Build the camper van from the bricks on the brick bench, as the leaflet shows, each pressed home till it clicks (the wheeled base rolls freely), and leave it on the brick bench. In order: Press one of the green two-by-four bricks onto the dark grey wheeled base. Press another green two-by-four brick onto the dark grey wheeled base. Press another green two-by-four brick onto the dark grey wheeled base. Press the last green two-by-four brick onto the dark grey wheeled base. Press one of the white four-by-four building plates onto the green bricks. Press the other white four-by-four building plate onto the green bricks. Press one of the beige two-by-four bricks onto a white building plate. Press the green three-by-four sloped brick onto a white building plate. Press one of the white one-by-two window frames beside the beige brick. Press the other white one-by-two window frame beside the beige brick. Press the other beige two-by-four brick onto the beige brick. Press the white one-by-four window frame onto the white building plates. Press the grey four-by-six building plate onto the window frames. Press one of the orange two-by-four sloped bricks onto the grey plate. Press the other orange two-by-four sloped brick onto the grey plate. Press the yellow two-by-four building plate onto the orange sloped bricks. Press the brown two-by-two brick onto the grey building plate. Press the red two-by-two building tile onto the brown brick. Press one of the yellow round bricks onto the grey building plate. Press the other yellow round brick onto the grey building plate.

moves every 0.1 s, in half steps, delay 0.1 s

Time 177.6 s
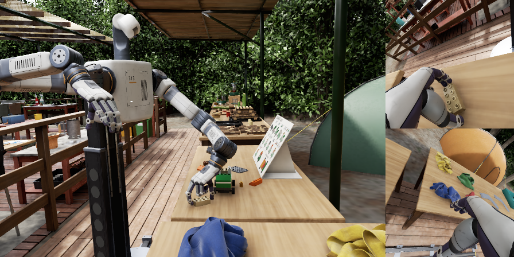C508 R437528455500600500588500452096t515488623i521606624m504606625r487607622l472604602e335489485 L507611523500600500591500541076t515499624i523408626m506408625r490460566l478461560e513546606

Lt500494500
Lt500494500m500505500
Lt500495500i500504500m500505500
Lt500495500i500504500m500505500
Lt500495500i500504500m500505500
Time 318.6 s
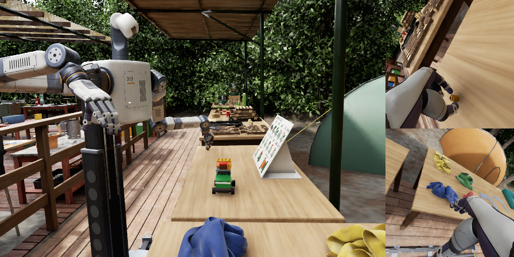C508 R437528449500600500588500453096t515488623i521606624m504606625r487607622l472604602e336489477 L525611754483598510449500414010t515471624i515436626m507457574r490460566l479461560e447556691

Li501506500
Lt500496500i501506500
Lt500498500i500504499
Lt501494498i501507497m500500498r500500498l500500498
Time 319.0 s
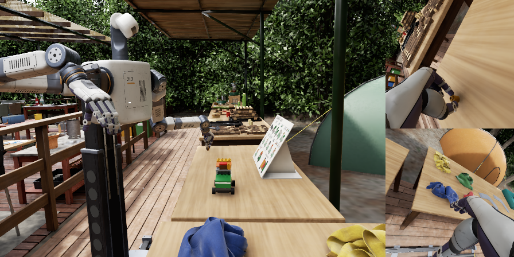C508 R437528449500600500588500453096t515488623i521606624m504606625r487607622l472604602e336489477 L525610754483598510449500414005t515469625i516441626m507457574r490460566l479461560e447556691

Lt501492497i501508496m500500497r500500497l501500497
L500500500t501490497i502509497m500500497
L500496500m500500497r500500497l501499497
L500488500m500500497r500500497
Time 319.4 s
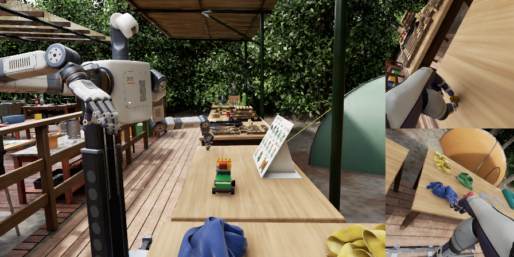C508 R437528449500600500588500453096t515488623i521606624m504606625r487607622l472604602e336489477 L525611754483598510449500414004t515469624i516442625m507457572r490460563l479461557e447556691

L500480500t501491498m500500497l500500498
L500470500m500500497r500500497l500500498
L500460500
L500452500m500500497r500499497l500499498e492482514
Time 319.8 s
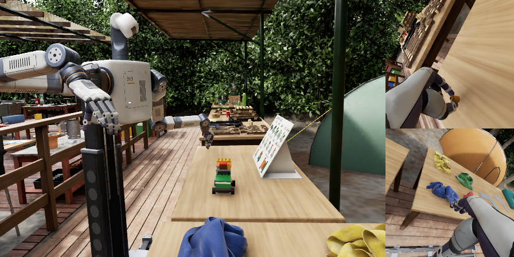C508 R437528449500600500588500453096t515488623i521606624m504606625r487607622l472604602e336489477 L525607754483598510450500414004t515468624i517442626m507456568r490460560l479460554e447555691

L500450500
L500456502m500500497l500499498
L500468500
L500480500m500499498r499499499
